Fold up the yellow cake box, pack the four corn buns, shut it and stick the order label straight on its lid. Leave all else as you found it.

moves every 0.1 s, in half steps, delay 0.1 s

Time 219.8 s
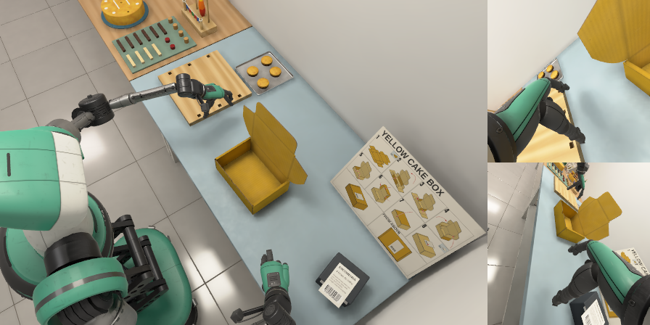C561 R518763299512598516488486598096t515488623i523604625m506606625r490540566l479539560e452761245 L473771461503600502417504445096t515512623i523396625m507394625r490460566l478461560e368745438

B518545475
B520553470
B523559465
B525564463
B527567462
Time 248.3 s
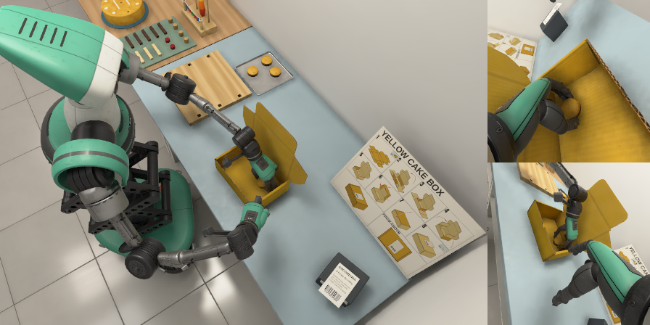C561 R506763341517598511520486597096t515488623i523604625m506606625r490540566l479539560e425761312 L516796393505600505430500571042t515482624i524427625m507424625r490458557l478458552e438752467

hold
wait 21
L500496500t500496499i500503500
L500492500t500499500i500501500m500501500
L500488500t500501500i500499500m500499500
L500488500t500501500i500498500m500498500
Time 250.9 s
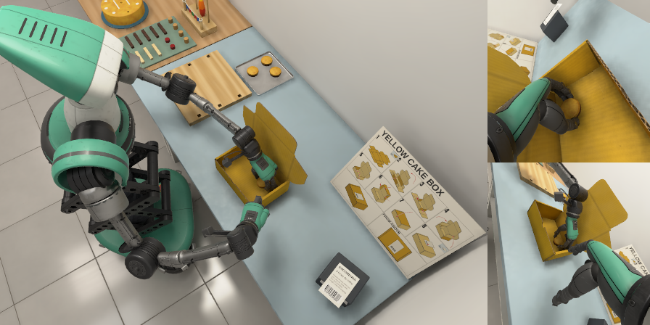C561 R506763341517598511520486597096t515488623i523604625m506606625r490540566l479539560e425761312 L516795392505600505430500571043t515483625i524426625m507424625r490458557l478458552e438752467

L500488500t500502500i500498500m500497500
L498480501t500502500i500498500m500497500
L497432502499496498500t500506500i500493500m500494500r500501502l500501501e512478513
L490386507499492498500t500510500i500488500m500489500r500502503e518468524
L468378527495482496500t500513500i500485500m500487500r500503504l501503503
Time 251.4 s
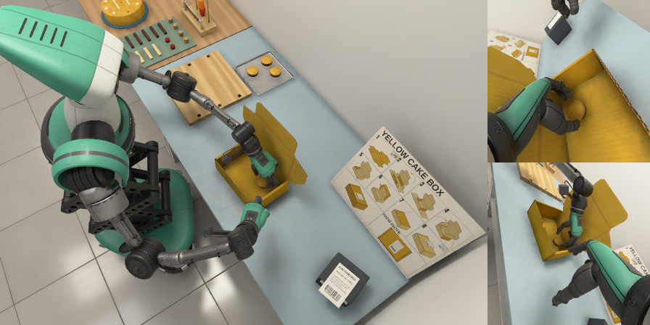C561 R506763341517598511520486597096t515488623i523604625m506606625r490540566l479539560e425761312 L516786393506600504429501570054t515488625i524420626m507418625r490458558l478459552e439750469

L439412553495474496500m500491500r500502504l501502504
L413448577494474499500l501502503
L396476595494476502500r500500502l500499504
L385492610495478504500r500500502l500499503
L380496620496478505500
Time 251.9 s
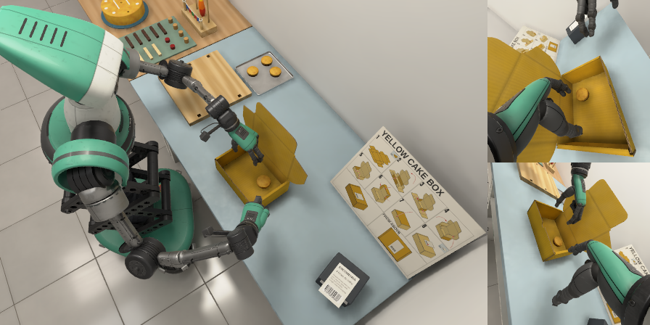C561 R506763341517598511520486597096t515488623i523604625m506606625r490540566l479539560e425761312 L497769409507600500417506555077t515499625i524407626m507407625r490461563l479461558e434753486

L386498625496478505500r500500502l500500501
L400500630496476505500r500499501e394494616
L429502633498466504500r500499501e397478606
L461504639500454503500e404466592
L500508647501444504500e418460574
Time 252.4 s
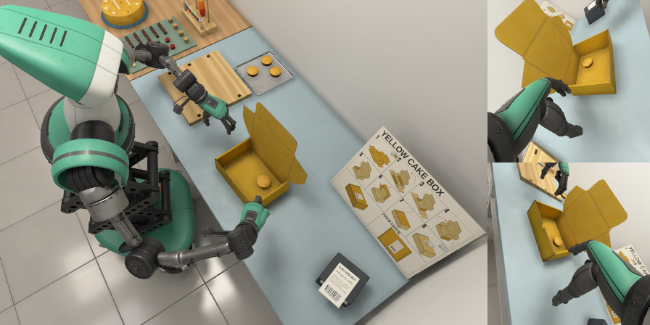C561 R506763341517598511520486597096t515488623i523604625m506606625r490540566l479539560e425761312 L473768440506600498406507533077t515500625i524407626m507407625r490460566l478461559e409755515

L530508655501442504500
L554508649501446502500
L566510638501456502500
L579510626501466502500
L588508619501474502500
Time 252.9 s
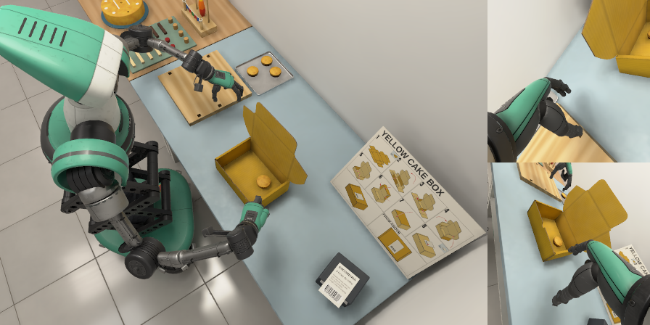C561 R506763341517598511520486597096t515488623i523604625m506606625r490540566l479539560e425761312 L482771475505600500401505490077t515500625i524407626m507407625r490460566l478461559e393746527

L599508613501480502500
L608508612503480500500
L615510611502480499500
L616512608502480499500
L611516609500480500500
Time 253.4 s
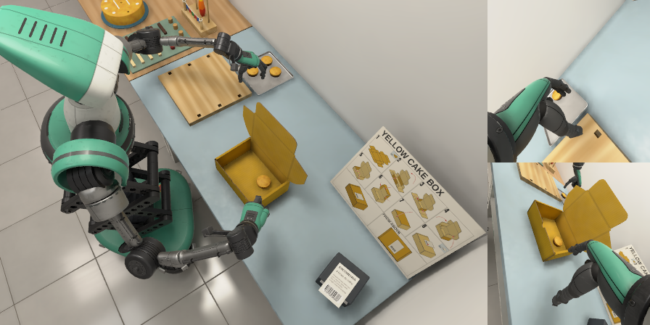C561 R506763341517598511520486597096t515488623i523604625m506606625r490540566l479539560e425761312 L508772504503600500404503472077t515500625i524407626m507407625r490460566l478461559e402746524

L606520606500480500500
L594530600501478502500
L582538593502478503500
L559536569501482504500
L529520536501490502500
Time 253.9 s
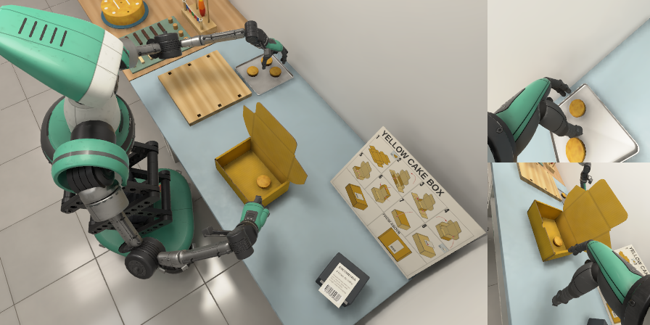C561 R506763341517598511520486597096t515488623i523604625m506606625r490540566l479539560e425761312 L531779530500600499411500455077t515499625i524407626m507407625r490460566l478461559e423742513

hold
hold
hold
hold
hold
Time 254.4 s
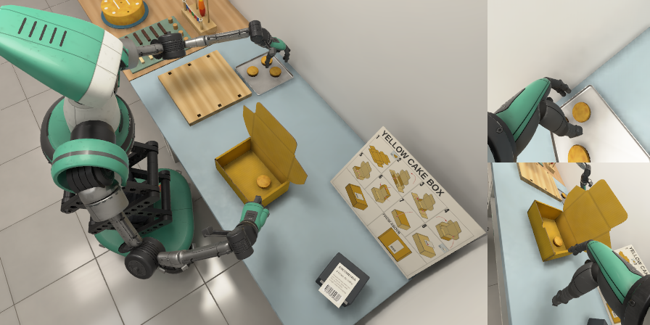C561 R506763341517598511520486597096t515488623i523604625m506606625r490540566l479539560e425761312 L533781532500600500412500453077t515499625i524407626m507407625r490460566l478461559e428739510

hold
hold
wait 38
L500534500t500499500i500501500m500502500
L500566500t500496500i500504500m500505500
L496572498m500505500
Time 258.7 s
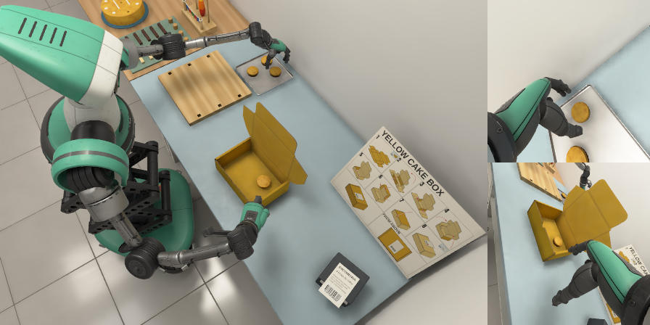C561 R506763341517598511520486597096t515488623i523604625m506606625r490540566l479539560e425761312 L533785532500600500412500453076t515499625i524408625m507408625r490460566l478461559e428740510

L496546498t500496500i500505500m500505500
L489524496t500496500i500505500m500505500
L484510492t500496500i500505500m500505500
L485508494t500496500i500505500m500505500
L493514498t500496500i500505500m500505500
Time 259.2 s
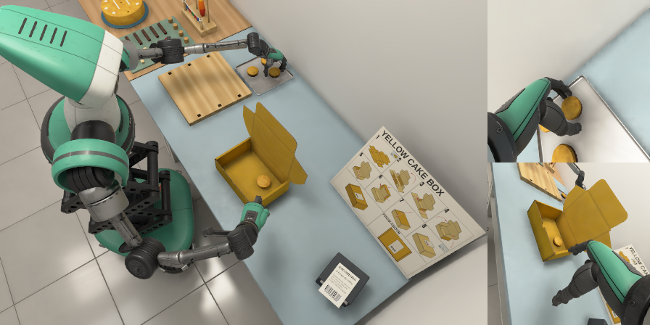C561 R506763341517598511520486597096t515488623i523604625m506606625r490540566l479539560e425761312 L531794531500600500412500453062t515493625i524416625m507416625r490460566l478461559e426744509

Lt500496500i500505500m500505500
Lt500496500i500505500m500505500
L499500498t500496500i500505500m500505500
Lt500501500i500505500m500501500
Lt500501500i500505500m500499500
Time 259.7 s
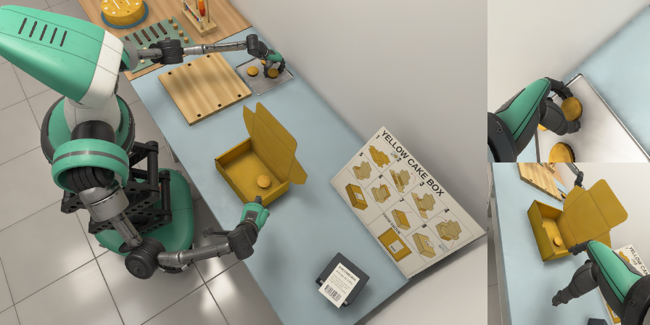C561 R506763341517598511520486597096t515488623i523604625m506606625r490540566l479539560e425761312 L531796531500600500412500453051t515489625i524423626m507422625r490460566l478461559e425746509

L500500500t500498500i500501500m500501500
Lt501492499i499502499m500503499r500500499l501500499
Lt501490499m500504499r500500497l501500497
Li499503499m500504499
Li500504500r500500497
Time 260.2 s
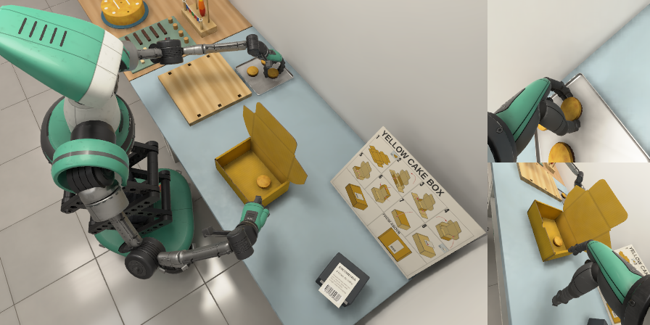C561 R506763341517598511520486597096t515488623i523604625m506606625r490540566l479539560e425761312 L531796531500600500412500453048t515487624i524424625m507423625r490460564l479461557e425746509

Li500505500m500504500r500500497l500500498
Lt500494500l500500498
Lr500500497l500499498
hold
Lr500499498l500499498
L500498500t500492499i500504499m500505499
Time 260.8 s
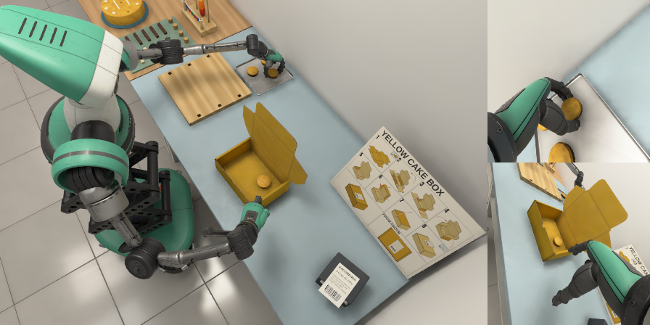C561 R506763341517598511520486597096t515488623i523604625m506606625r490540566l479539560e425761312 L531796531500600500412500453046t515486624i524425625m507425625r490460559l479460554e425746509

L500488500e499492508
L500474500r500499499
L498466501
L496460495
L481436472500510497500
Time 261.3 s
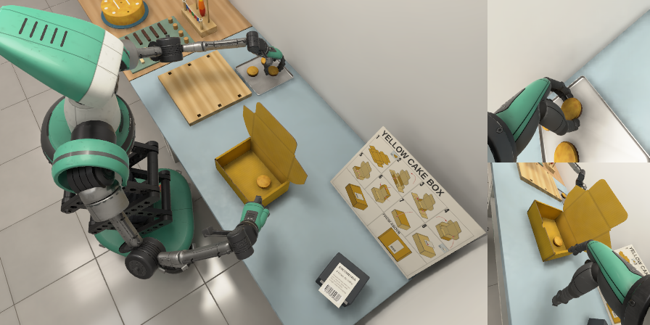C561 R506763341517598511520486597096t515488623i523604625m506606625r490540566l479539560e425761312 L530791531500600500412500453044t515485624i524426625m507426625r490459558l478459553e424744511

L463412443502518493500
L441422421502522493500
L425450409500522497500
L407470402500522500500
L395478396500520500500e425500541
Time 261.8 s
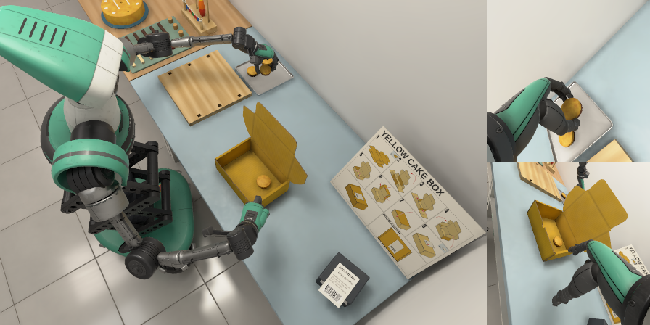C561 R506763341517598511520486597096t515488623i523604625m506606625r490540566l479539560e425761312 L518775514504600502406505467043t515485624i524427625m507426625r490459558l478459553e413746519

L383482390498520501500
L378484384498520501500
L380488380498520501500
L388490379498522501500
L403490380498524501500
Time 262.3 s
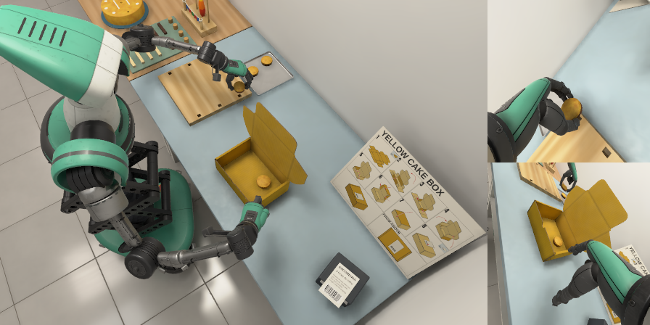C561 R506763341517598511520486597096t515488623i523604625m506606625r490540566l479539560e425761312 L490771485506600501402506483043t515485624i524427625m507426625r490459558l478459553e395745527

L418490377498530501500
L431492364500542503500
L444492355500554503500t500493500i499504500m499504499r500499499e547532465
L465492349498560501500e567536450
L490494353498558501500e581536435
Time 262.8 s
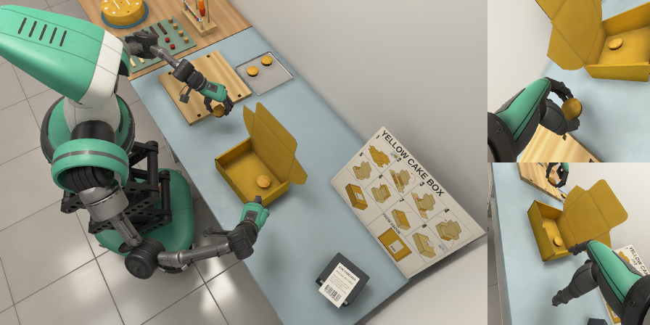C561 R506763341517598511520486597096t515488623i523604625m506606625r490540566l479539560e425761312 L473769452506600500402505517043t515484624i524427625m506427625r490458557l478459553e397750523

L523496356500546500500e596532411
L549498361503534500500
L567500358504526499500
L574502355503524498500
L575502357503522498500
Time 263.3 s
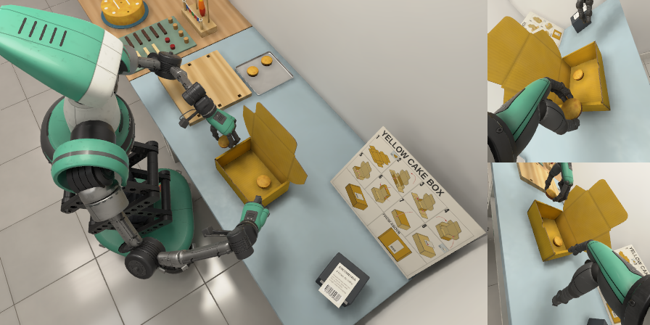C561 R506763341517598511520486597096t515488623i523604625m506606625r490540566l479539560e425761312 L482769417505600501413504549042t515484625i523427625m506427625r490458557l478459553e421756502

L571504365503522498500
L566506384505522496500
L558516404503522498500
L551550432503522500500
L542586456503522500500
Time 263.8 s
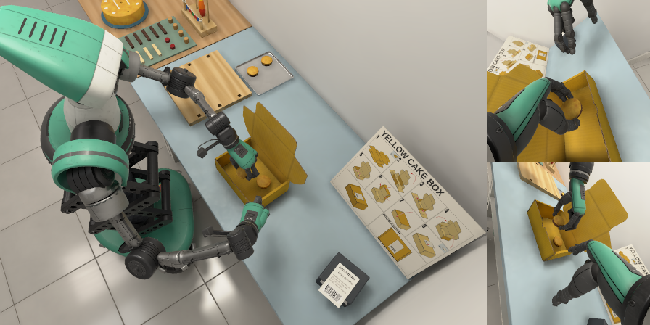C561 R506763341517598511520486597096t515488623i523604625m506606625r490540566l479539560e425761312 L499772388505600504424501565042t515484625i523427625m506427625r490458557l478459553e438751474

L527604480503516500500
L511600492
L502578499
L498554501e489516506
L500528503
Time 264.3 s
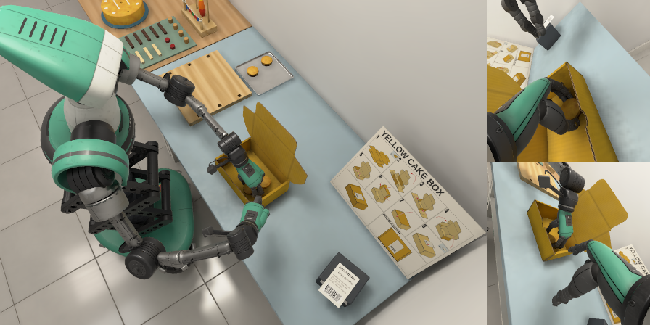C561 R506763341517598511520486597096t515488623i523604625m506606625r490540566l479539560e425761312 L504793384504600505430499571042t515484625i523427625m506427625r490458557l478459553e436754467

hold
hold
L500500500
hold
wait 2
Lt499493499i500503500
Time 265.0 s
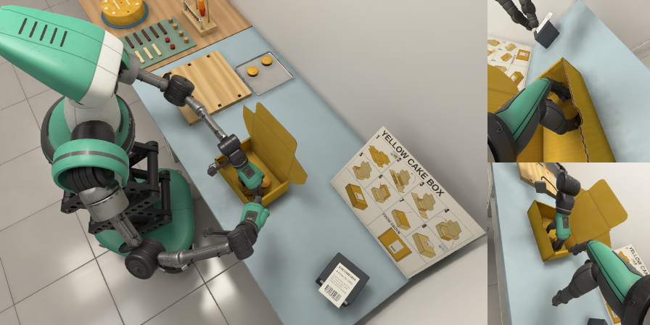C561 R506763341517598511520486597096t515488623i523604625m506606625r490540566l479539560e425761312 L504796385505600505430500571042t515484625i523427625m506427625r490458557l478459553e436755468

hold
hold
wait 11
Lt501493499
hold
hold
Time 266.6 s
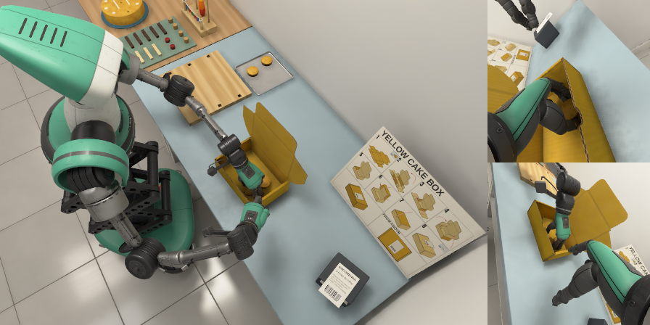C561 R506763341517598511520486597096t515488623i523604625m506606625r490540566l479539560e425761312 L504796385505600505430500571042t514484624i524427626m506427625r490458557l478459553e436755468

hold
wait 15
Lt502494499i500504499
hold
hold
hold
